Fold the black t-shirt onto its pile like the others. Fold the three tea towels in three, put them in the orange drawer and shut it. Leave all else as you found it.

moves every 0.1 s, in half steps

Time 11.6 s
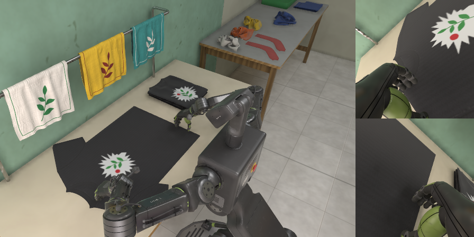C540 R521784574500600500415500553060t515509624i521584626m504585625r488585622l473587609e617727580 L441784446500600500585500447060t515491624i521416626m504415625r488415622l473413609e473699366

R499516501 L499516501
R499518501 L497518500
R499518501 L497516500
R499514501 L499512499
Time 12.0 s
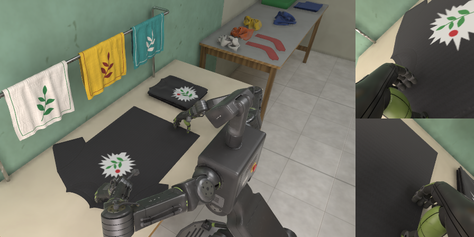C540 R521788575500600500415500553060t515509624i521584626m504585625r488585622l473587609e616729580 L441787446500600500585500447060t515491624i521416626m504415625r488415622l473413609e471700367

R500508500 L499508499
R500504500
L500500500
hold
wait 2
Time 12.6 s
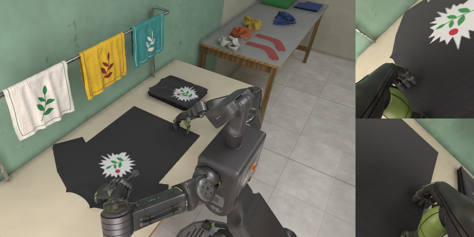C540 R520789575500600500415500553060t515509624i521584626m504584625r488585622l473587609e616729580 L440789446500600500585500447060t515491624i521416626m504415625r488415622l473413609e470701368

Rm500499500
hold
R503500500
hold
R501500499
hold
Ri500501499
L501500499
R501502499
R501504499m500500501 L501502499
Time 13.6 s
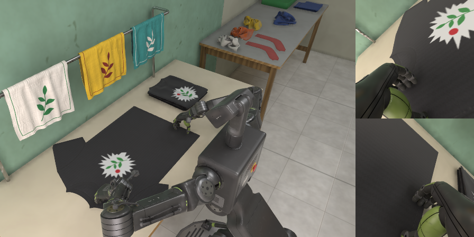C540 R520789575500600500415500553061t515509624i521585625m504584625r488585622l473587609e616729580 L440789446500600500585500447060t515491624i521416626m504415625r488415622l473413609e470701368

R501506499i500500501m500500501 L501504501
L501504501
R503508500 L500502500
L500500500
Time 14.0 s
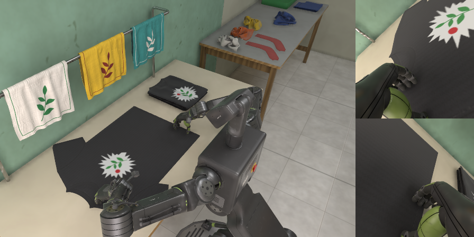C540 R520789575499600501415499553061t515509624i521585626m504584625r488585622l473587609e616729580 L440790446500600500585500447060t515491624i521416626m504415625r488415622l473413609e470701368

Rt500501500m500501500
hold
Ri500499500 Lm500501500
hold
Rt500501501
hold
L501500501
hold
Rr500496500l500497500
Rt500505500i500497500m500499501r500494500l500495500
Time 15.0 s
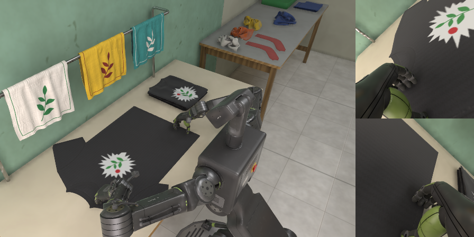C540 R520789575500600500415500553060t515509625i521585626m504584625r488584622l473586609e616729580 L440790446500600500585500447060t515491624i521416626m504416625r488415622l473413609e470701368

Rt500510499i500495500m500497500
Rt501517498i500491500m500495500 Lt500495500i500504500m500505500r500505500l500505500
R501506499t502530494i500484498m500491499r500498500l500498500 L500502500
R501504499t503536489i499478496m500487498r500495500l500495500 L500504500t500495500i500505500m500505500r500505500l500505500
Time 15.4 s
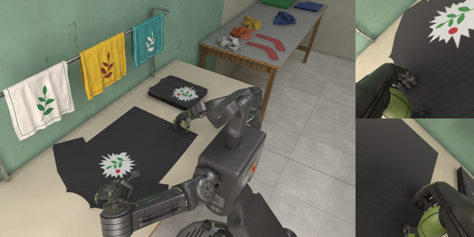C540 R520789575500600500415499553039t516525623i521578625m504579625r488579622l473581609e616729580 L440790446500600500585500447055t515488624i521418626m504418625r488419622l473417609e470701368

Rt503530489i499478495m500486497r500491500l500491500 Lt500496500i500505500m500505500r500505500l500504500
R503502500t502519492i500482496m500487498r500489500l500489500 Lt500496500i500505500m500505500r500505500l500505500
Rt501510497i500486497m500489499r500490500l500490500 L501504499t500496500i500505500m500505500r500505500
Rt501510496i500485496m500492499r500492500l500492500 Lt500496500i500506500m500505500r500505500l500504500
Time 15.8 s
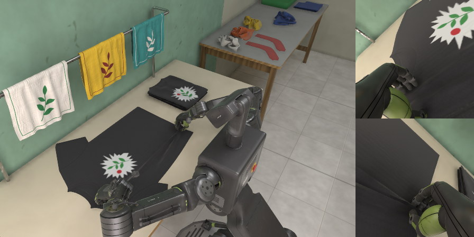C540 R521789575500600500415500553001t518548617i521564624m504564623r488568622l472570609e616729580 L440790446500600500585500447047t515485624i521423626m504423625r488425622l473423609e470701368

Rt501512495i499483495m500492499r500493500l500493500 Lt500495500i500506500m500505500r500505500l500505500
Rt501514493i499482494m501493498r500494500l500495500 Li500506500m500505500r500505500
Rm501493498l500496500 Lt500495500i500506500m500505500r500505500l500505500
Rt501516493i500481494m501492498r500496500l500496500 Lt500495500i500506500m500505500r500505500l500505500
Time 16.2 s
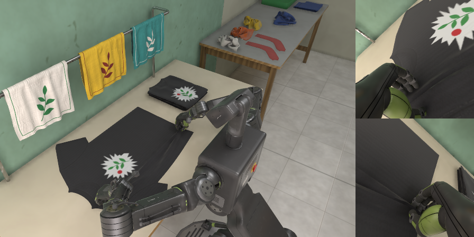C540 R520789575500600500415500553000t518548618i520563625m504561623r488560622l472562609e616729580 L440790446500600500585500447038t515482625i521429626m504428625r488431622l472428609e470701368

Rt501516492i500481493 Lt500495500i500507500m500505500r500505500l500505500
Rt501517492i500480493m500491497 Lt500495500i500507500m500505500r500505500l500505500
Rt501518490i499479492m500490496r500497500l500498500 Lt500494500i500507500m500505500r500505500l500505500
Lt499494500i500508499m500505500r500505500l500505500
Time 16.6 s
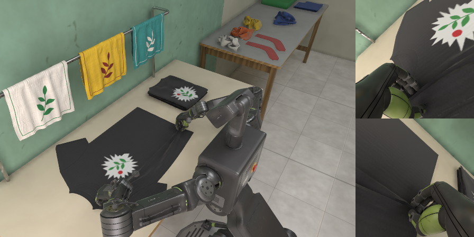C540 R521789575499600500415499553000t519548618i522562625m504560624r488557622l472559609e616729580 L440790447500600500585501447027t516477625i521435626m504434625r488437622l472434609e470701368

Rt500519490i498479492l500498500 Lt499494500i500508499m500505500r500505500l500505500
Lt499494500i500508499m500505500r500505500l500505500
Ri498478492 Lt500493500i500506500m500505500r500505500l500505500
Rm500490496r500499500l500499500 Lt500493500i500506500m500505500r500505500l500506500
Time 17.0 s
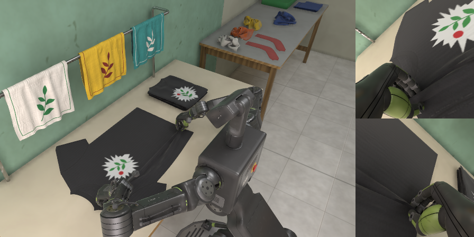C540 R521789575499600500415499553000t519548619i522562626m504559624r488555622l472557609e616729580 L441790446500600500585500447014t515471625i521443626m504440625r488443622l472441609e470701368

Rt501520489 Lt500493500i500506500m500505500r500505500l500506500
Ri498477491m500489496r500498500l500498500 Lt500492499i500507499m500505500r500506500l500506500
Rt501521489 Lt500491499i500508498m500505500r500506500l501506500
Rm501490496 Lt500496499m500506500r500505500l501505500
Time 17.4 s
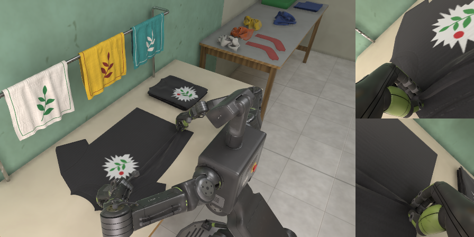C540 R520789575499600500415499553000t518547619i520562626m503558625r488554622l472556609e616729580 L441790446500600500585500447005t515467626i522448626m504446626r487450622l472448610e470701368

Rt501522488i500476490r500499500 Li500504499m500506500
Rm501490495l501499500 Li499502499m500506499
Rm501489495r500499500 Lt500486496i499506498m500503498
Rt501523488i489482493r500499500l500498500 Lt502471490i498513495m500505496
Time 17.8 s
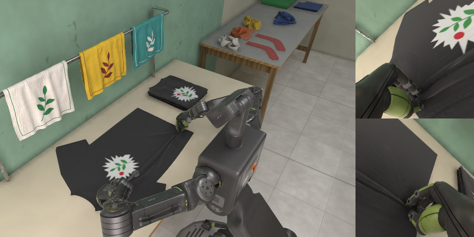C540 R521789575499600500415499553000t518547620i531556625m504557625r488553622l473555609e616729580 L440790447500600500585500447004t515468626i521450625m504450626r487453622l473451609e470701369

Rl500499500 Lt504458481i498519491m501509494
Ri491481492r500499500 Lt505456478i497521489m501510494
Rt504523487i497476490m501488495r500498500l500499500
hold
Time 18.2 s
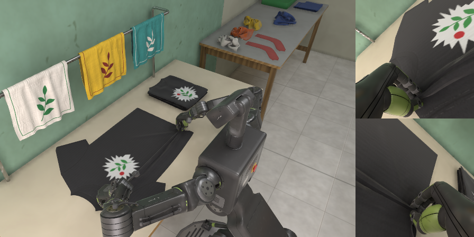C540 R520789575499600500415499553000t515549620i521561627m503557625r488551622l472553609e616729580 L441790446500600500585500447002t515465625i522449626m504449625r487452622l473451609e470701368

hold
R497494503m502488495l500499500 L494492500
R494480505t503524486 L490476501
R488462511t503525486r500499500 L486458505
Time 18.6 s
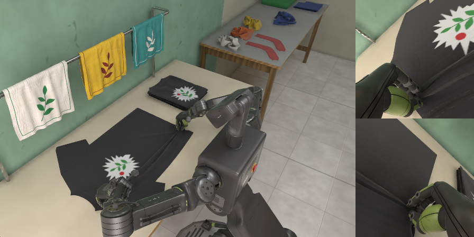C540 R520787576500600500415500553000t517548620i528557626m504556626r488550622l472552609e615729580 L440788447500600500585500447002t516465625i522449626m504448625r487452622l473451609e470700368

R485448513 L483446508
R481442515l500499500 L480440510
R479442516501500501500m500487494 L477440513
R478444517i491478490 L475444512500500503500
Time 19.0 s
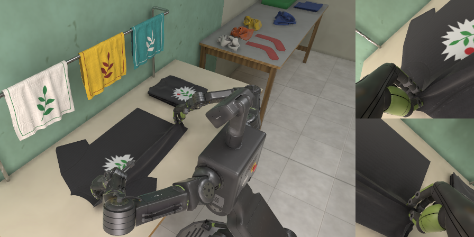C540 R516775579500600500415500553000t517548621i528558626m504556626r488549622l472551609e613727581 L435776449500600500585500447002t516465625i522449626m504448625r487452622l473451609e472692369

R475446517503500503500t502525485r500499500 L474444513
R475446517i492477490 L472444514503500503500
R477448519503500503500e478486506 L474446516503500503500e504482507
R474448519503500506500 L474446516501500504500
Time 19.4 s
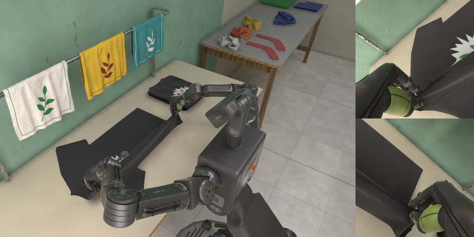C540 R510764583498600502415497553000t515549620i522560627m502556626r488549622l472551609e607725582 L429764452498600501585502447002t516465625i522448626m504448625r487452622l473451609e474687371

R472448520503502506500i497474489l500499500 L471446516503500506500
R471450521504500504500 L470448517503500506500
R469450523504500504500 L468450518504500504500
R468452521503500506500t504526485 L467450520505500506500
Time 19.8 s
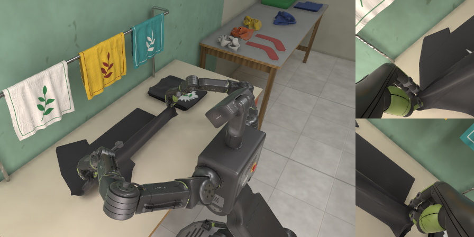C540 R503753588494600504415493553000t516548621i525559627m503555626r488548622l472550609e601723583 L422753457494600503584507447002t516465625i522448626m504448625r487452622l473451609e474682375

R468452521504500507500 L467454520504500507500
R466452523507500507500r500499500 L467454520504500507500
R465454524507500507500 L465456521504500507500
R464456522504500507500m502487493 L464456522504500507500
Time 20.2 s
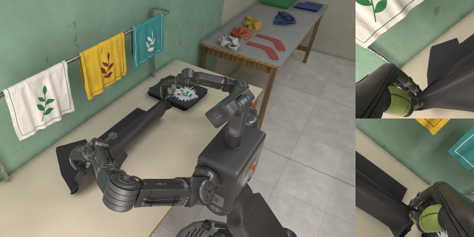C540 R495743593489599507416487552000t516549621i525559627m503555626r488548622l472550609e594721584 L413743462489599506584513447002t516465625i522448626m504448625r487452622l473451609e473679379

R465458524504500507500 L464458522505500509500
R463460525505502509500 L464460522505500509500
R462460524507502510500 L462462521505500509500
R462460524505500509500 L459464524507500507500
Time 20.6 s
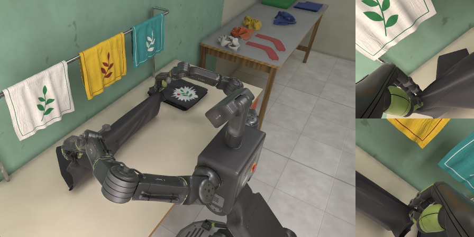C540 R486735598483598510417481552000t516549621i525559627m503556626r488548622l472550609e586719584 L405735467483598510583519448002t516465625i522448626m504448625r487452622l473451609e472677385

R461462525505500509500 L461466525507500507500
R468470521505500509500 L469472520504500507500
R478478515505500506500 L480480513504500507500
R493486507 L490488504
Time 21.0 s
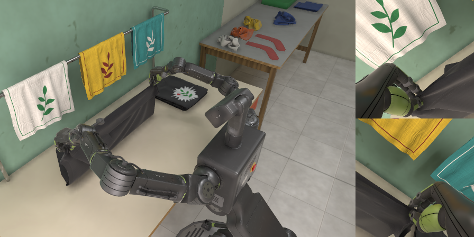C540 R478728603478597513418475551000t516549621i525559627m503556626r488548622l472550609e580717583 L397729472479597513582525448002t516464625i522448626m503448625r487452622l473451609e470677390

R500494500
L501496499
hold
hold
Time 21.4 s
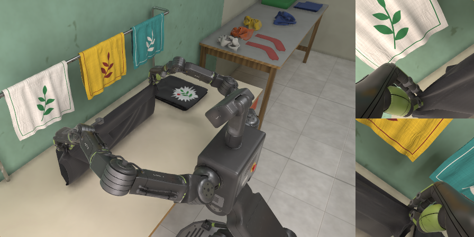C540 R478728603478597514418474551000t516549621i525559627m503556626r488548622l472550609e580717583 L396728472478597514582526448002t516464625i522448626m503448625r487452622l473451609e470677390

hold
hold
L503498497
hold
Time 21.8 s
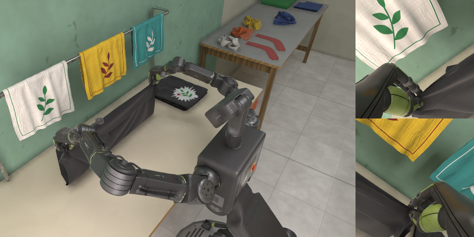C540 R478728603478597514418474551000t516549621i525559627m503556626r488548622l472550609e580717583 L396729472478597514582526448002t516464625i522448626m503448625r487452622l473451609e470677390

hold
hold
hold
hold
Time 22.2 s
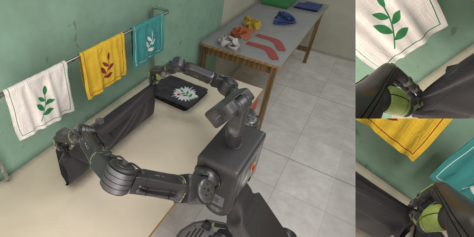C540 R478728603478597514418474551000t516549621i525559627m503556626r488548622l472550609e580717583 L396729472478597514582526448002t516464625i522448626m503448625r487452622l473451609e470677390

hold
hold
hold
hold
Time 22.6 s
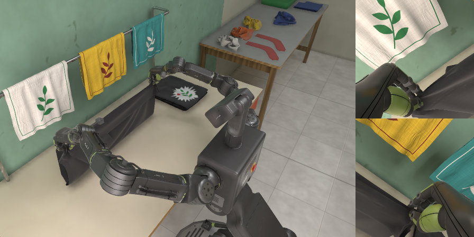C540 R478728603478597514418474551000t516549621i525559627m503556626r488548622l472550609e580717583 L396729472478597514582526448002t516464625i522448626m503448625r487452622l473451609e470677390

hold
hold
hold
hold
hold
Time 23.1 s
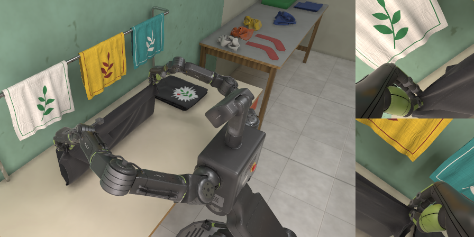C540 R478728603478597514418474551000t516549621i525559627m503556626r488548622l472550609e580717583 L396729472478597514582526448002t516464625i522448626m503448625r487452622l473451609e470677390

B492500500
B478500500
B464499500
B457499500
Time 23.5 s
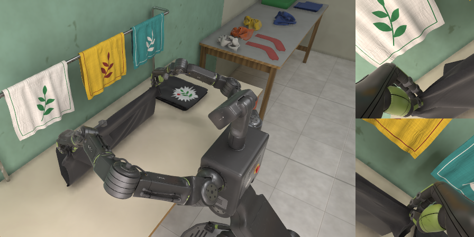C540 R484729599479597514418475551000t516549621i525559627m503556626r488548622l472550609e587717578 L402729468478597514582525448002t516464625i522448626m503448625r487452622l473451609e478676385

B458499500
B469500500
B487500500
hold
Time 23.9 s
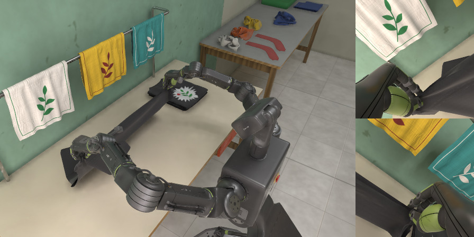C540 R499727590477596514418473551000t516549621i525559627m503556626r488548622l472550609e598717571 L417727459477596514582527449002t516464625i522448626m503448625r487452622l473451609e489677379

hold
hold
hold
hold
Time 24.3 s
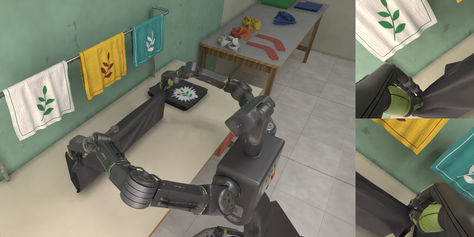C540 R495729593478597514418474551000t516549621i525559627m503556626r488548622l472550609e598717572 L414729462478597514582526448002t516464625i522448626m503448625r487452622l473451609e488677379

hold
hold
hold
hold
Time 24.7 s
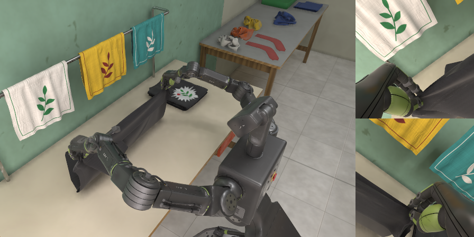C540 R496728592478597514418474551000t516549621i525559627m503556626r488548622l472550609e598717571 L415729461478597514582526448002t516464625i522448626m503448625r487452622l473451609e488677379

hold
hold
hold
hold
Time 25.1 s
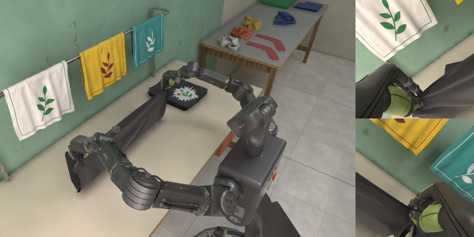C540 R496728592478597514418474551000t516549621i525559627m503556626r488548622l472550609e598717571 L415728461478597514582526448002t516464625i522448626m503448625r487452622l473451609e488677379

hold
hold
hold
hold
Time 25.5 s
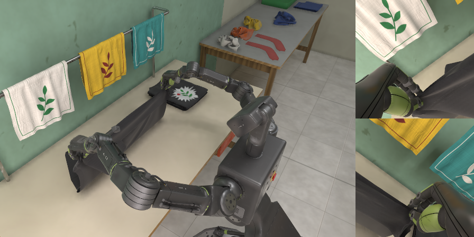C540 R496728592478597514418474551000t516549621i525559627m503556626r488548622l472550609e598717571 L415729461478597514582526448002t516464625i522448626m503448625r487452622l473451609e488677379

hold
hold
hold
hold
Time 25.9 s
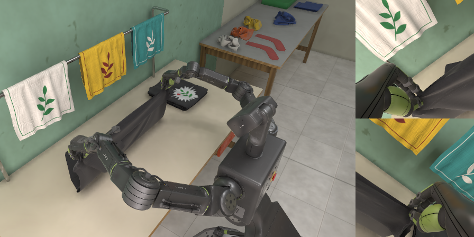C540 R496728592478597514418474551000t516549621i525559627m503556626r488548622l472550609e598717571 L415729461478597514582526448002t516464625i522448626m503448625r487452622l473451609e488677379

hold
hold
hold
hold
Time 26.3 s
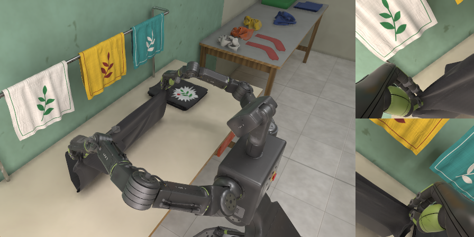C540 R496728592478597514418474551000t516549621i525559627m503556626r488548622l472550609e598717571 L415729461478597514582526448002t516464625i522448626m503448625r487452622l473451609e488677379

hold
hold
hold
hold
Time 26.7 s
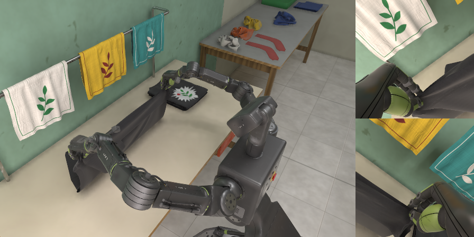C540 R496728592478597514418474551000t516549621i525559627m503556626r488548622l472550609e598717571 L415729461478597514582526448002t516464625i522448626m503448625r487452622l473451609e488677379

hold
hold
hold
hold
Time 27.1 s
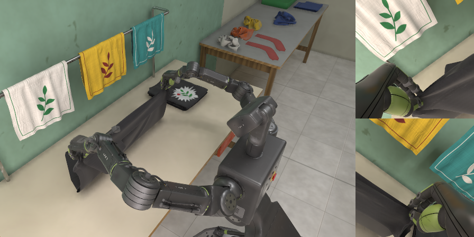C540 R496728592478597514418474551000t516549621i525559627m503556626r488548622l472550609e598717571 L415729461478597514582526448002t516464625i522448626m503448625r487452622l473451609e488677379

hold
hold
hold
hold
Re492512500
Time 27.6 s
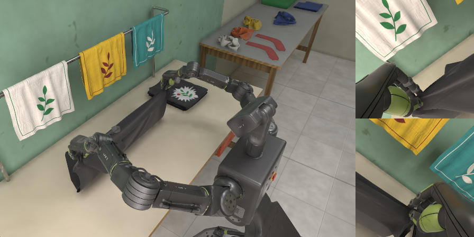C540 R496728592478597514418474551000t516549621i525559627m503556626r488548622l472550609e598717571 L415729461478597514582526448002t516464625i522448626m503448625r487452622l473451609e488677379

R501496499e483530496 Le499502501
Re479538495
Re478540493
Re473538492
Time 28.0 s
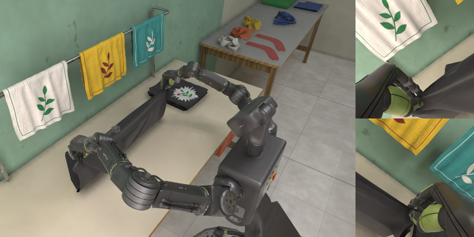C540 R496728592478597514418474551000t516549621i525559627m503556626r488548622l472550609e594725571 L415729461478597514582526448002t516464625i522448626m503448625r487452622l473451609e488677379

Re474542489
Re472538487
Re470538484
R503496500e467540482
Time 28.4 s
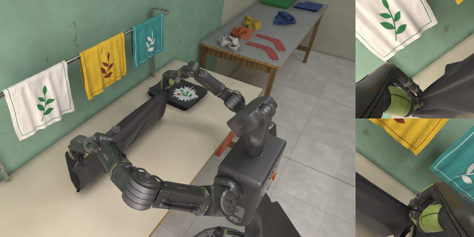C540 R496728592478597514418474551000t516549621i525559627m503556626r488548622l472550609e588733568 L415728461478597514582526448002t516464625i522448626m503448625r487452622l473451609e488677379

Re466536480
Re464532479
R507502496 L509502495
R516510491 L516510491
